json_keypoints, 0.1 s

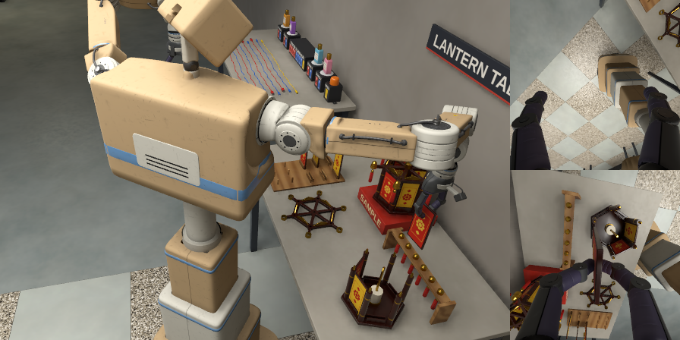R 236 -623 414, -2 2 -100, -73 68 2, 0, tips 0 -6 145, 0 10 146. L 352 280 571, 0 0 -100, 0 -100 0, 126, tips 0 75 146, 0 -74 147. Base. Camera -756 -540 1231, 71 33 -62, 44 -90 2
{"right": {"points": [238.5, -624.7, 534.4, 243.6, -629.5, 414.2, 229.1, -615.8, 414.7], "thumb": [0.0, -6.0, 145.0], "index": [0.0, 10.1, 145.6]}, "left": {"points": [352.7, 279.6, 691.4, 352.4, 206.8, 571.3, 352.3, 352.9, 571.6], "thumb": [0.0, 74.6, 146.0], "index": [0.0, -74.0, 146.6]}, "base": [0.0, 0.0, 0.000]}

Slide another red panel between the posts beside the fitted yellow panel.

{"right": {"points": [222.3, -621.8, 530.5, 227.6, -626.0, 410.3, 211.8, -613.7, 410.8], "thumb": [0.0, 12.5, 134.1], "index": [0.0, -19.7, 128.6]}, "left": {"points": [352.0, 279.2, 691.8, 351.8, 206.4, 571.7, 351.7, 352.5, 572.0]}, "base": [-0.2, -0.1, 0.000]}
